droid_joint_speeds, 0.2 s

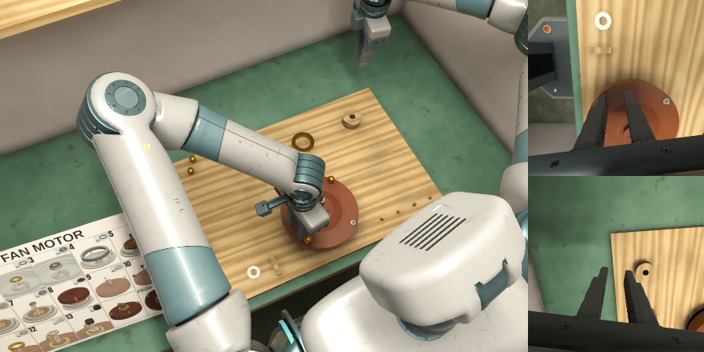R joints 98 44 -102 84 -84 84 -38, 680 -330 177, 0 0 -100, -98 22 0, 27. L joints 109 7 -119 135 86 -58 -137, 350 9 114, 0 0 -100, 99 16 0, 27. Torso joints 760. Base. Camera 21 214 1128, 42 -16 -89, -41 -91 -3

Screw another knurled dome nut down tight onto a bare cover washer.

[0.00, 0.01, 0.00, 0.01, 0.00, 0.00, 0.00, 0.79, -0.02, 0.29, -0.11, -0.18, 0.07, 0.00, 0.17, 0.79, 0.000, 0.000, 0.000, 0.00]
